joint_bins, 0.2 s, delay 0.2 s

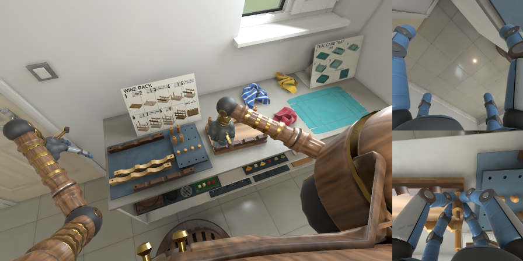R joints 76 49 -106 117 47 -96 2, 521 -284 118, 0 0 -100, 74 67 0, 14, tips 0 -17 178, 18 0 178, 1 17 178, -16 0 178. L joints 17 22 8 91 -3 -113 64, 638 480 125, 0 0 -100, 0 -100 0, 195, tips 0 110 179, 110 0 179, 0 -110 179, -110 0 179. Torso joints 550. Base. Head -18 56. Camera 104 -22 942, 53 -17 -83, -30 -95 0

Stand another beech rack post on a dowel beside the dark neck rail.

128 128 127 127 127 129 127 0 128 128 128 128 128 128 128 128 128 128 128 128 128 128 128 128 128 128 128 255 128 128 128 128 128 128 128 128 128 128 128 128 128 128 128 128 128 128
